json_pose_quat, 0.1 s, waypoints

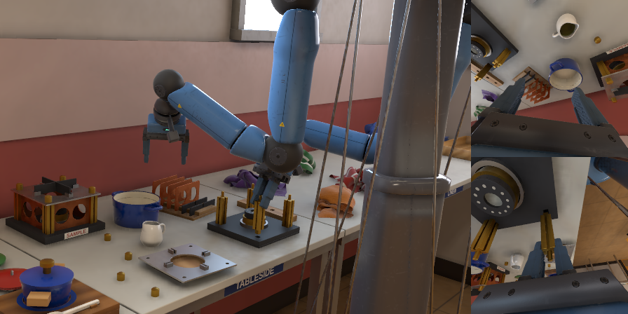R 256 198 120, -28 41 -87, -82 -57 0, 22. L 320 449 228, 42 -7 -91, 16 99 0, 86. Base. Camera -1261 707 613, 94 -27 -23, -26 -96 7
{"right": {"position": [0.256, 0.198, 0.120], "rotation": [0.122, -0.855, 0.450, 0.227], "gripper": 0.022}, "left": {"position": [0.320, 0.449, 0.228], "rotation": [0.215, 0.077, 0.974, -0.017], "gripper": 0.086}, "base": [0.000, 0.000, 0.000]}

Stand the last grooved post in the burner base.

{"right": {"position": [0.257, 0.196, 0.113], "rotation": [0.122, -0.854, 0.452, 0.226], "gripper": 0.000}, "left": {"position": [0.321, 0.449, 0.228], "rotation": [0.216, 0.079, 0.973, -0.018]}}
